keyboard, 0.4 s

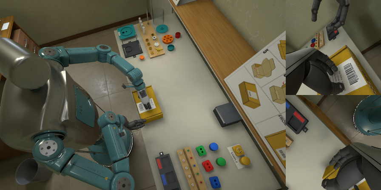R -104 820 247, 91 31 27, -30 95 -9, 38, tips 15 20 125, 21 73 125, 4 73 125. L -99 900 393, 1 100 0, -47 0 88, 32, tips 15 -24 125, 21 -70 125, 4 -70 125. Base. Camera 993, -11 88 45, 99 13 0

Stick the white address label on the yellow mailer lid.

R> x1 L> a1 f7 s1
